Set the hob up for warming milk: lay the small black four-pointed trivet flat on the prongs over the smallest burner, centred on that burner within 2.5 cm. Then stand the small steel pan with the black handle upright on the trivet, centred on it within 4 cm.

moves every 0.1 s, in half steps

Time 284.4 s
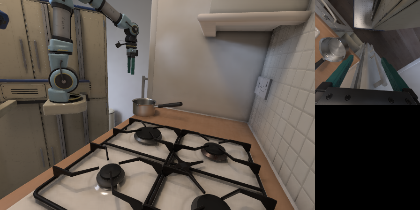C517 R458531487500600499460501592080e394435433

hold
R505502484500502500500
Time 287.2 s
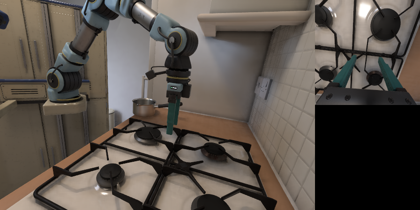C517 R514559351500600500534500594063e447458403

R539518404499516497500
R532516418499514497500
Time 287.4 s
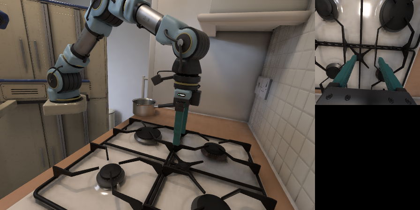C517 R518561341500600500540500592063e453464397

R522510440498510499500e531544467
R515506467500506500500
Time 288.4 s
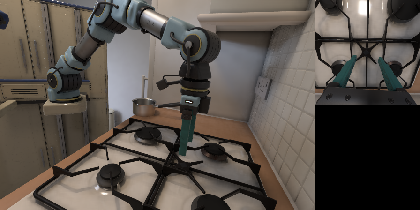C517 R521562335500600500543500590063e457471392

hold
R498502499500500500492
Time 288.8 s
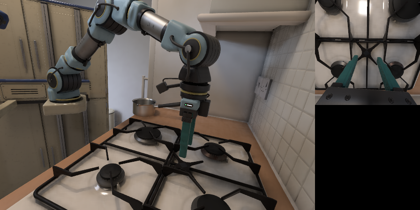C517 R521565334500600500543500590053e457472392

R499560494
R499562497
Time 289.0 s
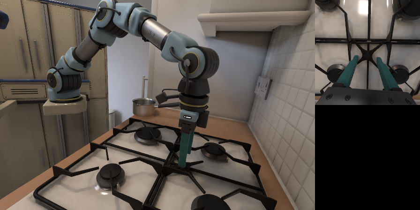C517 R521572334500600501543500590053e459474390

R500550500
R498536499
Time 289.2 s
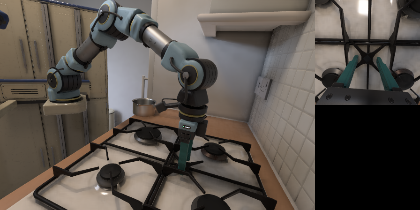C517 R521577333500600501543500590053e460476389

R498516499
hold
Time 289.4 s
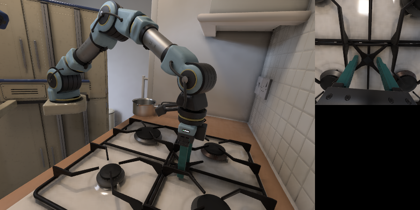C517 R521579333500600501543500590053e461477389

hold
R500498500498500499460
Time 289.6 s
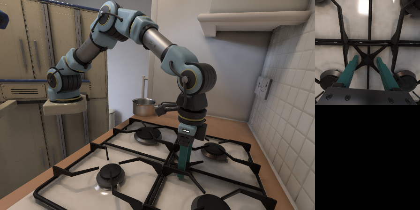C517 R521579333500600500543500590053e461477389

R500498500498500499460
R499498502500500500460
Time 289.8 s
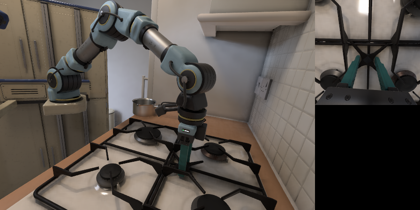C517 R521579333500600500543500590039e461477389

R497498501500500500460
R498498499500500500490
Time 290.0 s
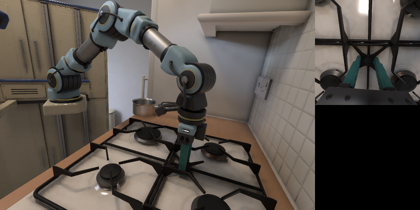C517 R521579333500600500543500590037e461477389

R498498499500500500490
R499494502500500500490
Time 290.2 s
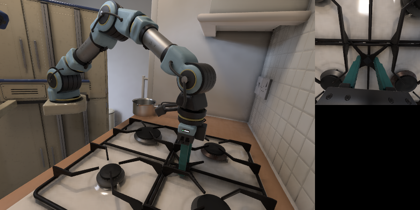C517 R521579333500600500543500590036e461477389

R499474502
R497448501
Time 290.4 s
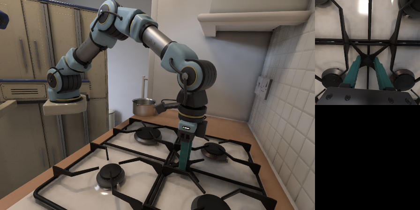C517 R521576333500600500543500590036e460476389

R494426498
R487418498
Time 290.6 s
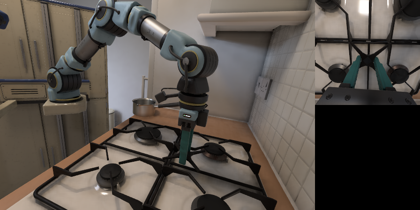C517 R520568333500600500543500590036e458473390

R455438492500498500500
R423464483500496500500
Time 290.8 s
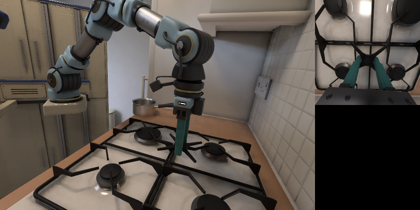C517 R514562332500600500542500591036e455469391

R402484479502496501500
R397494478502496501500
